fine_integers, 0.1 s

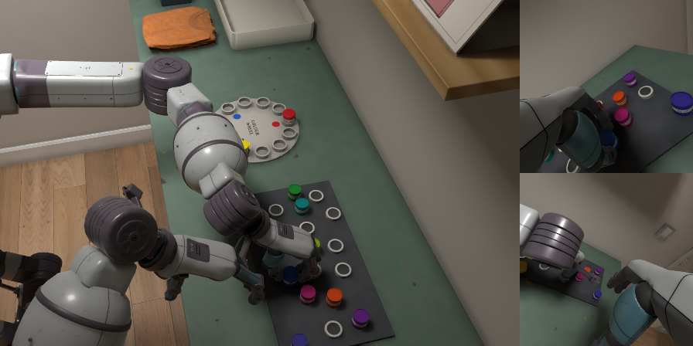R 681 -306 227, 0 0 -100, 100 0 0, 119, tips 21 -14 152, 30 130 154, 6 130 155. L 838 -166 45, 0 0 -100, -100 -9 0, 27, tips 22 -35 152, 34 -83 154, 9 -83 154. Base. Camera 732 -805 1088, 4 67 -74, 100 -6 0
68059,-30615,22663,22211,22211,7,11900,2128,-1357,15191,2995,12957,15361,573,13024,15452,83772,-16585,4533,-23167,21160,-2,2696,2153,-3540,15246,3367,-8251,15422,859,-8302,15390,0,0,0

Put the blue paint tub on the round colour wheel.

68048,-30613,22672,22210,22210,8,11900,2124,-1353,15192,2996,12954,15362,572,13023,15453,83734,-16483,6338,-23153,21177,-40,1196,2332,-5718,14571,3231,-7231,15157,790,-7105,14996,-13,14,-2
